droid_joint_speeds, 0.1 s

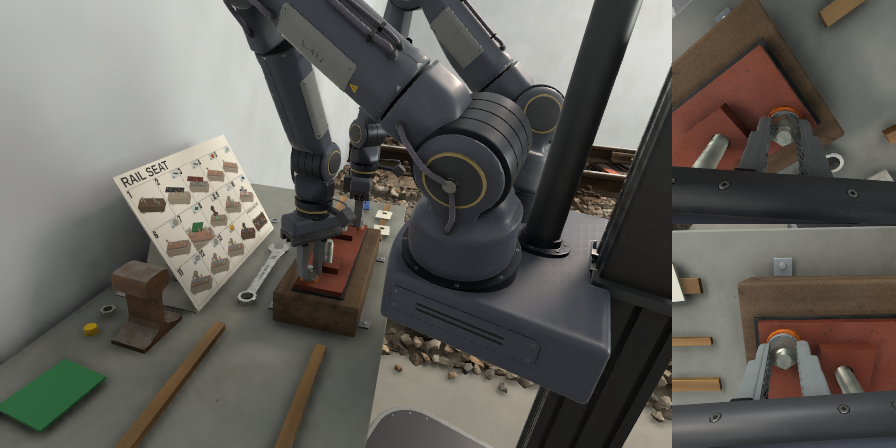R joints -29 57 -33 117 29 15 135, 390 -166 109, 0 0 -100, -41 91 0, 23. L joints 0 54 13 125 -81 31 -112, 338 114 108, -1 0 -100, 34 94 0, 23. Torso joints 581. Base. Camera -42 660 514, 47 -78 -42, -84 -54 8

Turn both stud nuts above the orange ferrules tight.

[-0.05, 0.03, -0.04, -0.02, -0.01, 0.03, 0.01, 0.65, 0.00, 0.00, 0.00, 0.00, 0.00, 0.00, 0.00, 0.70, 0.000, 0.000, 0.000, 0.00]
